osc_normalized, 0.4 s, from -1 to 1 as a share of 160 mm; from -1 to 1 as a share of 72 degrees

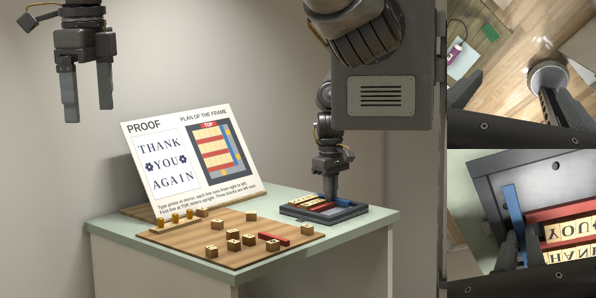R 227 -559 37, 1 0 -100, 54 84 0, 13. L 461 469 457, 0 0 -100, 0 -100 0, 110. Camera -31 1496 621, 26 -94 -21, -97 -26 -4

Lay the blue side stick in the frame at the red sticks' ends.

[0.003, -0.002, -0.034, 0.000, 0.000, 0.000, 1.00, 0.000, 0.000, 0.000, 0.000, 0.000, 0.000, -1.00]
